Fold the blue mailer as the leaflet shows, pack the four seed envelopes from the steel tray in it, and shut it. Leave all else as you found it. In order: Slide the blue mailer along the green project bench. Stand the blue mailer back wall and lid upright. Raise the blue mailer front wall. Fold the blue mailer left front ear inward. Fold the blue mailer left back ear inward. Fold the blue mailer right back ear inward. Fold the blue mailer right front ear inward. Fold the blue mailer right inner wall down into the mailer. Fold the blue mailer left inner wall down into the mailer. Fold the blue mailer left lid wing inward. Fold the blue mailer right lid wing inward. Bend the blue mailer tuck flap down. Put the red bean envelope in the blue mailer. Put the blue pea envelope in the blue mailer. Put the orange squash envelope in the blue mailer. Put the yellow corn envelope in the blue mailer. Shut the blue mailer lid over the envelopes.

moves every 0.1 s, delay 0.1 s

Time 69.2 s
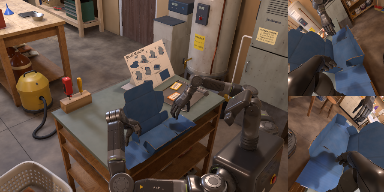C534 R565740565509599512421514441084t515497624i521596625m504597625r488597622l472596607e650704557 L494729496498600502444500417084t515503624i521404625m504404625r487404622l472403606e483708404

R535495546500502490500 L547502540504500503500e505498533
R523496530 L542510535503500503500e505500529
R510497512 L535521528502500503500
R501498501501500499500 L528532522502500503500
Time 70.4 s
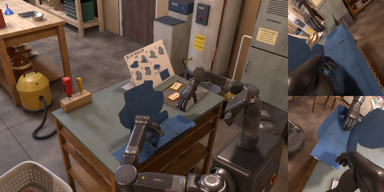C534 R573738576517598512421520442084t515497624i521596625m504597625r488597622l472596607e650703557 L515753515492599507444501417084t514504624i521404625m504404625r487404622l472403606e486718419

Li500499501
hold
Lt501498500
hold
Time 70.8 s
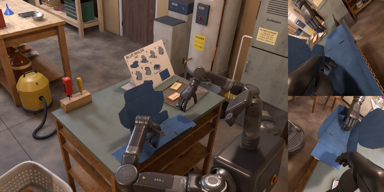C534 R573739576517598512421520442084t515497624i521596625m504597625r488597622l472596607e650703557 L515752515492599507444502417084t514504624i521405626m504404625r487404622l472403606e486718419

Lt502498500
Li501498499
R497499501
Lt502497501
R497499501
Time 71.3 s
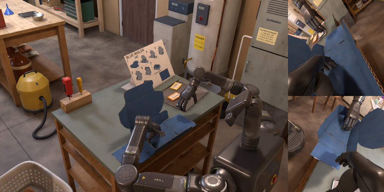C534 R572739576517598512421520442084t515497624i521596625m504597625r488597622l472596607e649703557 L515753515492599507444501417085t514504624i521404625m504404625r487404622l472403606e486718419

Li500498500
hold
Lt502496501
Rt502512500i500500501m500510500r499490500l499496502 Li500497500
Rt504527500i501517495m500518497r499483500l496492503
Rt503530502i502517495m501518497r496487502l497484505 Li501497500
